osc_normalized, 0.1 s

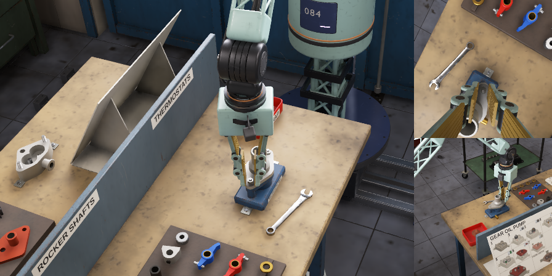R 929 113 99, 0 0 -100, 37 -93 0, 20. Camera 1946 618 1296, -63 -38 -68, -44 89 -9

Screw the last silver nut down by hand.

[0.005, -0.002, -0.001, 0.007, 0.012, 0.230, 0.77]
